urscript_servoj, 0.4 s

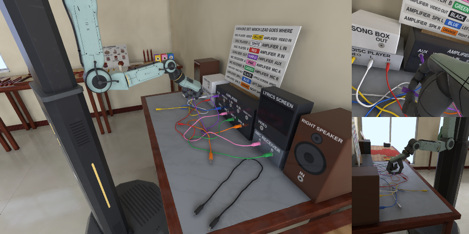R joints 13 -12 107 -13 -58 47, 514 -107 893, 22 19 -96, 63 -78 0, 0, tips 22 43 129, 25 66 131, 8 55 75, -13 52 68. Torso joints 803. Base. Camera -220 -746 1310, 59 65 -49, 71 -70 -6
servoj([0.2235, -0.2016, 1.8725, -0.2224, -1.0062, 0.8176])
rq_move(255)
set_thumb([0.022, 0.043, 0.129])
set_index([0.025, 0.066, 0.131])
set_middle([0.008, 0.055, 0.075])
set_ring([-0.013, 0.052, 0.068])
set_torso([0.803])
set_base([0.000, 0.000, 0.0000])

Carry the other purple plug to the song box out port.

servoj([-0.0057, -0.0963, 1.8259, -0.5556, -1.2941, 1.4100])
set_thumb([0.025, 0.063, 0.117])
set_index([0.029, 0.047, 0.119])
set_middle([0.008, 0.054, 0.075])
set_ring([-0.013, 0.051, 0.068])
set_base([0.000, 0.000, 0.0005])
